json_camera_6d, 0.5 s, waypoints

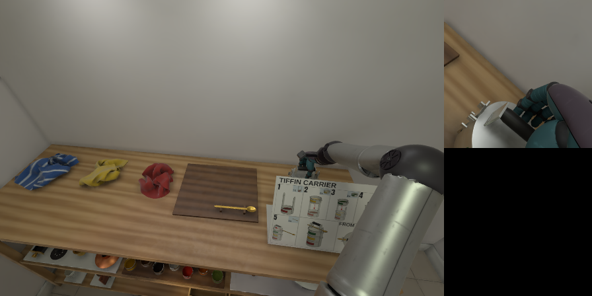R 373 105 922, -1 79 62, -1 -62 79, 50, tips 15 14 124, 21 80 126, 4 79 125, -13 80 122, -28 83 109. Base. Camera 876, 0 -75 -67
{"arm": {"position": [0.373, 0.105, 0.922], "rotation": [-1.000, -0.006, -0.017, -0.009, -0.619, 0.785], "gripper": 0.050, "thumb": [0.015, 0.014, 0.124], "index": [0.021, 0.080, 0.126], "middle": [0.004, 0.079, 0.125], "ring": [-0.013, 0.080, 0.122], "little": [-0.028, 0.083, 0.109]}, "base": [0.000, 0.000, 0.000]}

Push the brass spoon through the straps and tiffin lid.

{"arm": {"position": [0.373, 0.077, 0.897], "rotation": [-1.000, -0.006, -0.017, -0.009, -0.619, 0.785], "gripper": 0.050, "thumb": [0.015, 0.014, 0.124], "index": [0.021, 0.079, 0.126], "middle": [0.004, 0.079, 0.125], "ring": [-0.013, 0.080, 0.122], "little": [-0.027, 0.083, 0.109]}, "base": [0.000, 0.000, 0.000]}
